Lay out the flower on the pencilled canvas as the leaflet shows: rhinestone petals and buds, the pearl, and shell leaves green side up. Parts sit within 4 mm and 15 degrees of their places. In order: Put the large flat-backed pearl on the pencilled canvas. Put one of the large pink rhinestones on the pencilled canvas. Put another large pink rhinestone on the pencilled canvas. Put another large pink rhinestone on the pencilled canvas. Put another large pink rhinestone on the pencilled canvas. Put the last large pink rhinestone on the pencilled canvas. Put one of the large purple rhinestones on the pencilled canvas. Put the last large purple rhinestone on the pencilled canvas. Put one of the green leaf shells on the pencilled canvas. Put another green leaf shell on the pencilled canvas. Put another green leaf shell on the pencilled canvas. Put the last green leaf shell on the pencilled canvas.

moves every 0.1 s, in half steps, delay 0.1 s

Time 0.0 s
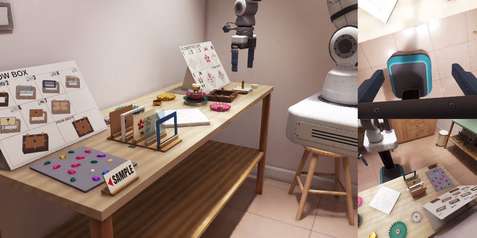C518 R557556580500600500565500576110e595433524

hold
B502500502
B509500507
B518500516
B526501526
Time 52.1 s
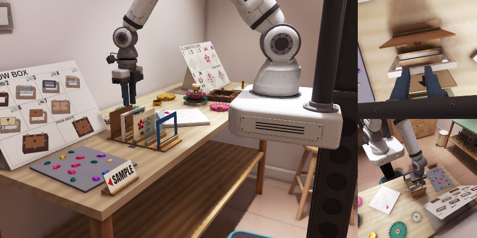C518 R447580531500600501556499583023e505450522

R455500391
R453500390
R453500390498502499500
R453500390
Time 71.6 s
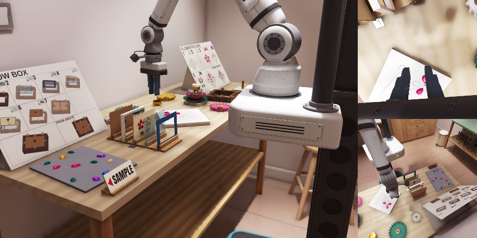C518 R464580571500600501426500567023e514448544

R437500397497486500500
R437500397497484500500
R436500399499484502500
R436500399500486500500
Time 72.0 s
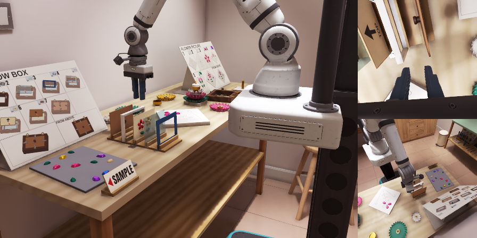C518 R453580553500600500420500560023e508450533

R437500397500486500500
R437500397500486500500
R436500399499486502500
R437500400499486502500
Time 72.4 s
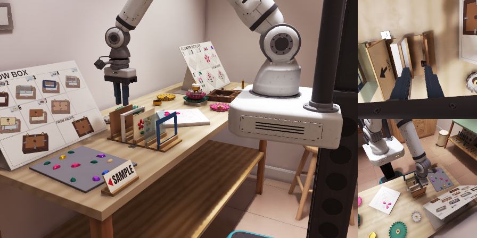C518 R438580530500600501414500551023e501454522

R437500400499486502500
R437500397499486502500
R437500397498486499500
R437500397498486499500
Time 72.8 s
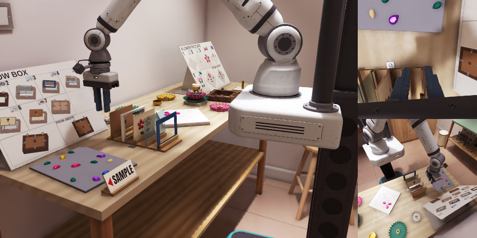C518 R427580512500600501410500543023e495460512

R437502397499486502500
R439506399499486502500
R439514401499486502500
R441536408500486500500
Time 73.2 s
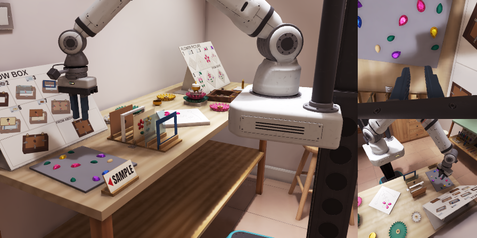C518 R413581490500600500406500533023e489470501

R448556416500486500500
R463576437499486502500
R474582461499486502500
R487572480499488502500
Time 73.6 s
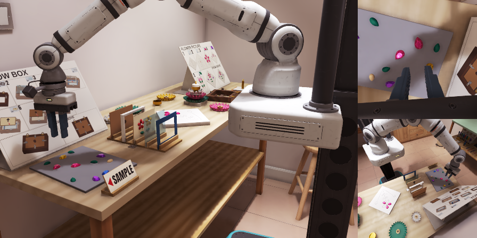C518 R405592477500600500403500525023e482487493

R493554492499490502500
R498530499
hold
hold
